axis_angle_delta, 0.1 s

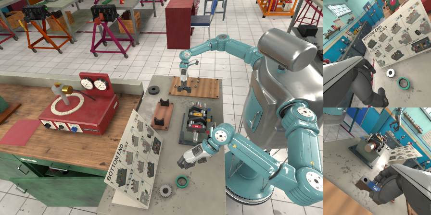R 519 -282 96, 0 -1 -100, 19 98 -1, 15, tips 15 32 124, 24 62 125, 6 62 125. L 508 384 202, 0 0 -100, -95 -31 0, 31, tips 16 -15 108, 16 -79 109, 6 -44 74. Base. Camera 561 781 938, 9 -71 -70, -100 -6 -7

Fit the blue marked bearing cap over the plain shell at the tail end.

right position: -1.8 4.6 4.2; rotation: -0.09 -0.08 0.99 0.4; gripper: 0.0; thumb: 0.2 1.6 -0.5; index: -0.1 -0.7 -0.2; middle: 0.0 -0.6 -0.2
left position: 0.0 0.0 0.0; gripper: 3.1; thumb: 0.0 0.0 0.0; index: 0.0 0.0 0.0
base: 0.0 0.0 0.0
